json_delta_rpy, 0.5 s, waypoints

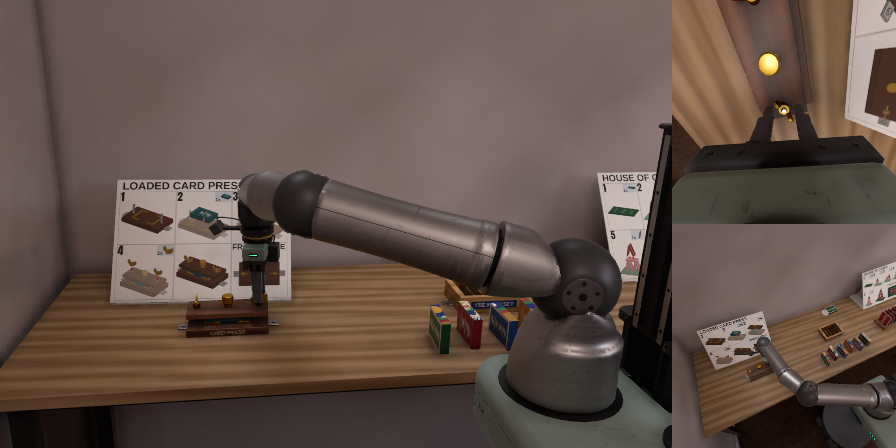R 463 -488 833, 0 0 -100, -15 -99 0, 31. Base. Camera 450 680 1334, -12 -95 -28, -99 12 1

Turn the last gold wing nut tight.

{"arm": {"position": {"x": -16.2, "y": 17.2, "z": 86.9}, "grip": 0.60}, "base": {"forward": 0.0, "left": -0.1, "turn_left": 0.0}}
